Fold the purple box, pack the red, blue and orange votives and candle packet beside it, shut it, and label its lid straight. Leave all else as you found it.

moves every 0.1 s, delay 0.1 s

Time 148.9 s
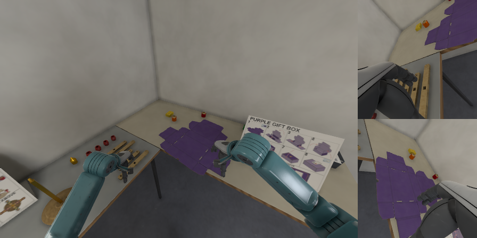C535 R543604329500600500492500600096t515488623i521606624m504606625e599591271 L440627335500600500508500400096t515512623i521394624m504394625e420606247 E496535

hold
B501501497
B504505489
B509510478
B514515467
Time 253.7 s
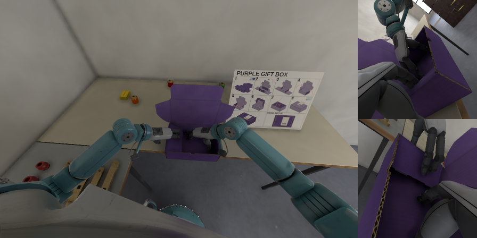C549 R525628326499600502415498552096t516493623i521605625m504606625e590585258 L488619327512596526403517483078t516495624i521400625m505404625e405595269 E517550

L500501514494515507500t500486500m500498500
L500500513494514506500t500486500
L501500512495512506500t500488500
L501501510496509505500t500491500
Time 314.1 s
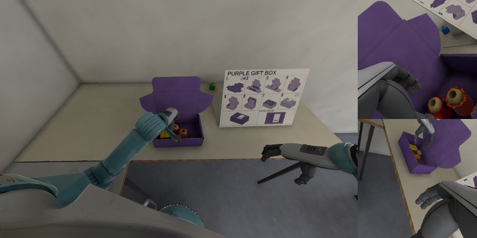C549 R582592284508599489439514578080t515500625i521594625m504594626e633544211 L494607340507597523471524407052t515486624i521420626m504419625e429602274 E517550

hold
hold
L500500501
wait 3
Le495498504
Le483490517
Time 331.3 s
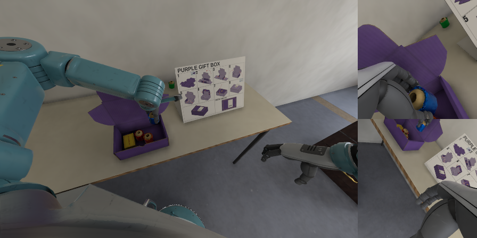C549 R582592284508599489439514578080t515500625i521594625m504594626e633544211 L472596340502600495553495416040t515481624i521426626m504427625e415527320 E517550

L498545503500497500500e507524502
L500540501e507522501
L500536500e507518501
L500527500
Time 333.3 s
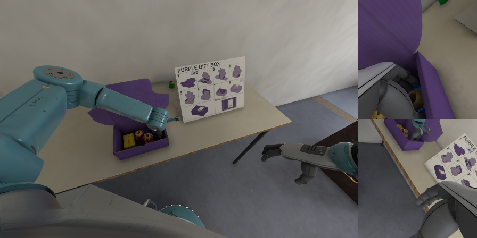C550 R582592284508599489439514578080t515500625i521594625m504594626e633544211 L471624342503600495559494419052t515487624i521420626m504420625e420542321 E517550

L500473500
L501460498e492479499
L501455496e493475499
L501469497e495483499
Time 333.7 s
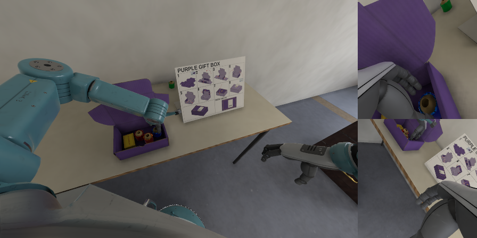C549 R582592284508599489439514578080t515500625i521594625m504594626e633544211 L472610341503600496559495419052t515486624i521420626m504420625e417535321 E517550

L500489499500499500500e498493500
hold
L500500500500500500500
hold
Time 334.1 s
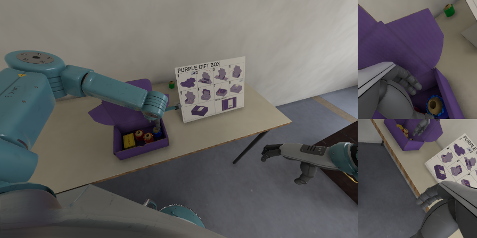C550 R582592284508599489439514578080t515500625i521594625m504594626e633544211 L472607341503600496559495420052t515486624i521420626m504420625e417533321 E517550

L500500500 B500500503
B500500512
B500500525
B500501538
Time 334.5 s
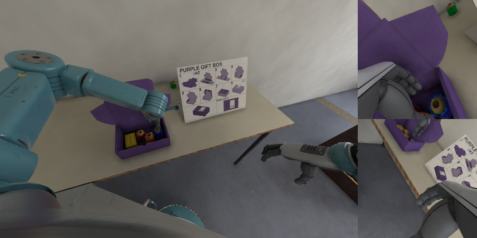C549 R582592284508599489439514578080t515500625i521594625m504594626e633544211 L471607341503600496559495420052t515486624i521420626m504420625e416533321 E517550

B500501549
B501501559
B501500566
B500500571
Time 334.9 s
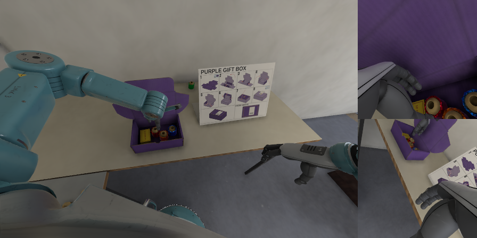C550 R582592284508599489439514578080t515500625i521594625m504594626e633544211 L472607341503600496559495420052t515486624i521420626m504420625e417533321 E517550

B500501573
B500501573
B500501571
B500501567
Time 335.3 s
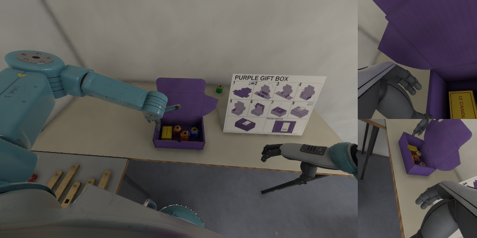C550 R582592284508599489439514578080t515500625i521594625m504594626e633544211 L472607341503600496559494420052t515486624i521420626m504420625e417533321 E517550

B500501560
B500500551
B501500540
B501500527
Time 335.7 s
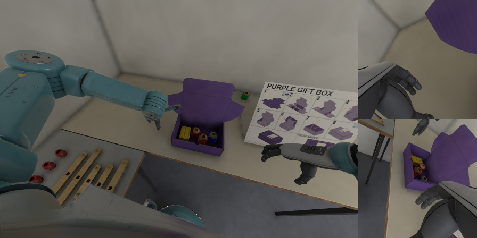C549 R582592284508599489439514578080t515500625i521594625m504594626e633544211 L472607341503600496559494420052t515486624i521420626m504420625e417533321 E517550

B500500514
hold
hold
hold
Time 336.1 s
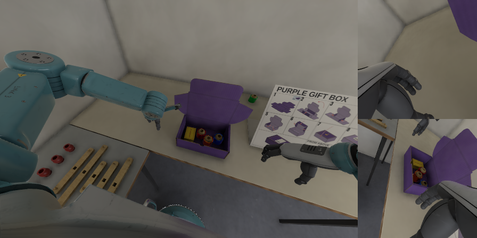C549 R582592284508599489439514578080t515500625i521594625m504594626e633544212 L472607341503600496559495420052t515486624i521420626m504420625e417533321 E517550

hold
hold
hold
E498500
E482500
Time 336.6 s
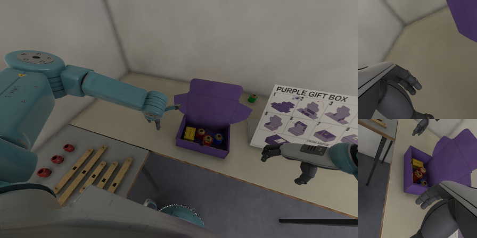C549 R582592284508599489439514578080t515500625i521594625m504594626e633544212 L471607341503600496559495420052t515486624i521420626m504420625e416533321 E517550

E457500
E437500
E436500
E455500
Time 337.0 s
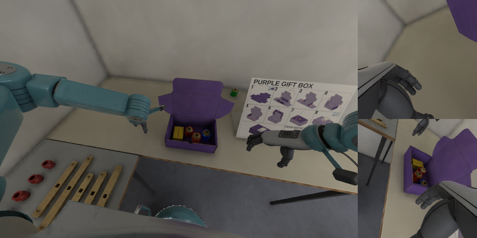C549 R569592300511599491423514563080t515500625i521594625m504594626e634544240 L449607332504600496575495434052t515486624i521420626m504420625e400533301 E505550

hold
hold
hold
hold
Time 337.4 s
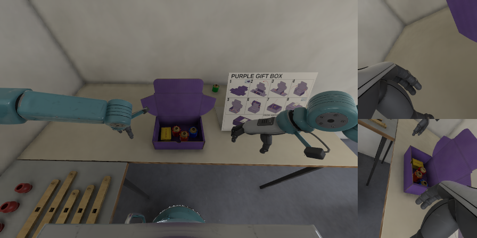C549 R564592306511599492419514556080t515500625i521594625m504594626e633544251 L441607327504600497580495441052t515486624i521420626m504420625e395533292 E500550

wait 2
R493497507502503502500t500502500i500497500m500498500 L500496502504504495500t500496500i500503500m500503500
R486495513505505505500t500508500i500492500m500492500 L500491504508507489500t500494500i500505500m500505500
R481493516506507506500t500511500i500488500m500489500 L499489504510509487500i500505500
R481494516506507505500t500511500i500488500m500489500 L500489504510509487500t500495500i500506500m500505500
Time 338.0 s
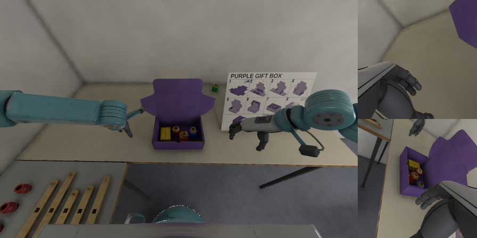C550 R561591308508600495420509560075t515502625i521591625m504592626e633546253 L441605328512599502577492436047t515484625i521422626m504422625e390533288 E500550

R482494516506507505500t500511500i500488500m500488500 L501489505510509486500t501500500i500501500m500501500
R483494516505506506500t500510500i500488500m500487500 L500489505510510486500t501496499i500504499m500502499
R482493516506506506500t500510500i500495500m500494500 L500490505510510487500t500499500i500502500m500502500
R482494516506507506500t500502500i500495500m500495500 L500490505510509487500t500498500i500503500m500501500
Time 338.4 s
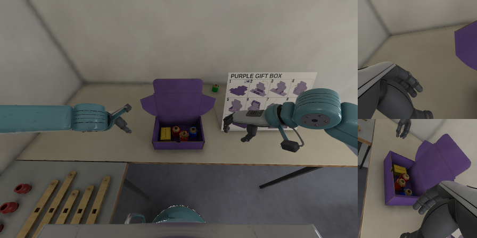C549 R552588316499600503427497568043t516517625i521574625m504575626e629552259 L442600331534593514564488424037t516479624i521427625m504426625e377533273 E500550

R482494516506507506500t500503500i500498500 L500490505510509486500t500495499i500504499m500502500
R482494516506507505500m500498499 L500490505510509486500t500499500i500501500
R482494516506507505500t500511498i500493499m500495499 L500490505510509487500i500499500
R482495516506507506500t500502500i500499500m500499500 L500490505510509487500
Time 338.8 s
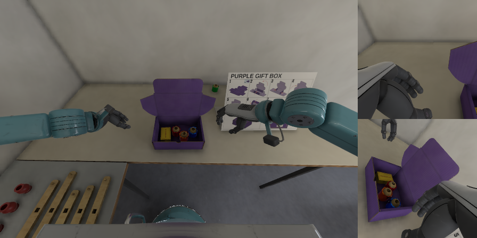C549 R544585323491599512435485575036t516520625i521571625m504572625e625558265 L443595334553582521551489414032t516476624i521430625m504428625e371535262 E500550

R482495516506506506500i500501500 L500490506510509486500
R484495514505506505500 L500491505509509487500
R490496509503504503500 L500494503506506492500
hold
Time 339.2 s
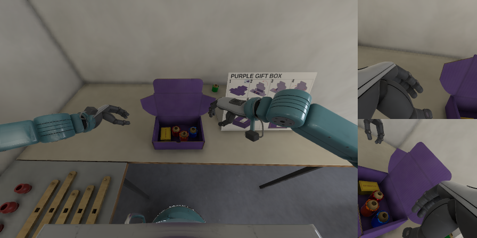C550 R536583330485597520444475579033t515523625i521571625m504571626e620563269 L444591336569568523538493408034t515478624i521429625m504428625e369536254 E500550

hold
hold
hold
hold
Le500506498
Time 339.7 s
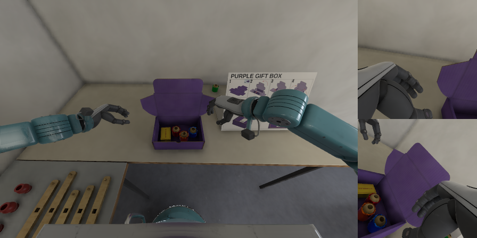C550 R536583330485597521444474579034t515522625i521571625m504571626e620563269 L444590336570567523537494407034t515478624i521429625m504428625e369536254 E500550

hold
Le500510496
Le500512495
Le500512495
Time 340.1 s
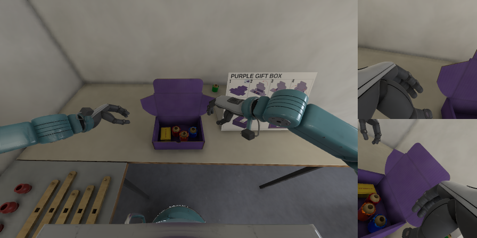C550 R536583330485597521444474579034t515522625i521571625m504571626e620563269 L444590336570567523537494407034t515478624i521429625m504428625e368540253 E500550

Le501512496
hold
Le501511496
Le501514495
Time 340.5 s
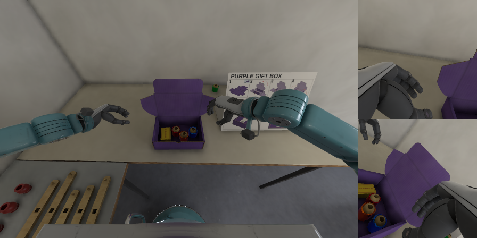C550 R536583330485597521444474579034t515522625i521571625m504571626e620563269 L444591336570567523537493407034t515478624i521429625m504428625e369543251 E500550

L500501500e502515495
Le502514495
Le503515495
Le503518494
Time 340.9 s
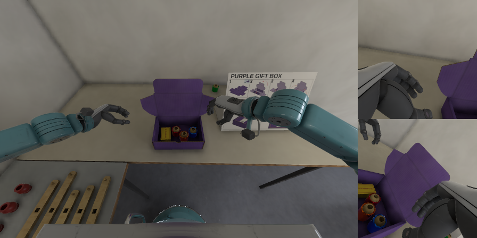C549 R536583330485597521444474579034t515522625i521571625m504571626e620563269 L444591336570567523537493407034t515478624i521429625m504428625e369551249 E500550

Le504520493
Le506522493
Le508525493
Le511529492
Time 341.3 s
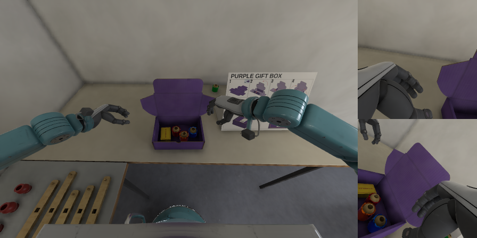C550 R536583330485597521444474579034t515522625i521571625m504571626e620563269 L444590336570567523537493407034t515478624i521429625m504428625e371557247 E500550

Le514532492
Le517535492
Le522538493
Le526539494
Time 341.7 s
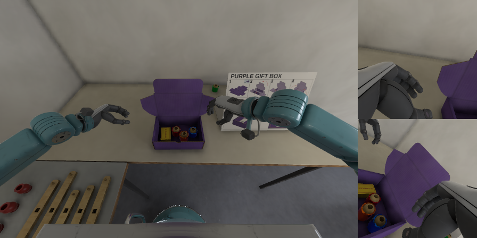C549 R536583330485597521444474579034t515522625i521571625m504571626e620563269 L444590336570567523537493407034t515478624i521429625m504428625e379574243 E500550

Le530538495
Le535538497
Le532531498
hold
